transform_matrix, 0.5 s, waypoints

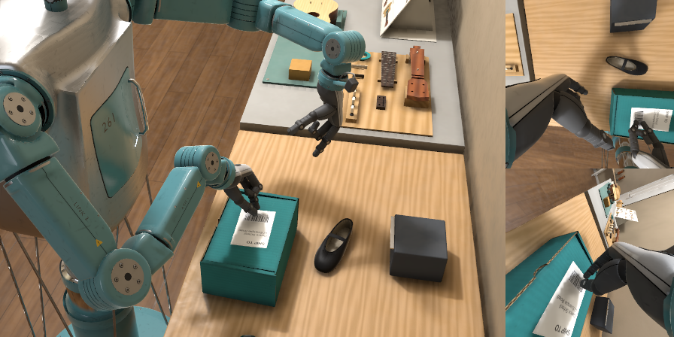R 392 40 898, 47 -6 -88, 12 99 0, 0, tips 15 38 124, 16 57 126, 6 44 74. L 482 171 992, -60 -50 -62, -44 -45 78, 71, tips 15 12 123, 15 -105 124, 7 -43 74. Base. Camera 580 -946 1801, -15 77 -62, 98 19 0
right matrix: -0.877 0.118 0.465 0.392 0.103 0.993 -0.058 0.040 -0.469 -0.003 -0.883 0.898; gripper: 0.000; thumb: 0.015 0.038 0.124; index: 0.016 0.057 0.126; middle: 0.006 0.044 0.074
left matrix: 0.669 -0.438 -0.600 0.482 -0.741 -0.448 -0.500 0.171 -0.050 0.780 -0.624 0.992; gripper: 0.071; thumb: 0.015 0.012 0.123; index: 0.015 -0.105 0.124; middle: 0.007 -0.043 0.074
base: 0.000 0.000 0.000

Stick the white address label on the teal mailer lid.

right matrix: -0.877 0.118 0.466 0.392 0.103 0.993 -0.058 0.042 -0.469 -0.003 -0.883 0.880; index: 0.016 0.056 0.126
left matrix: 0.669 -0.437 -0.600 0.481 -0.741 -0.448 -0.500 0.170 -0.050 0.780 -0.624 0.992; gripper: 0.072; middle: 0.006 -0.043 0.073
base: -0.001 0.000 0.000
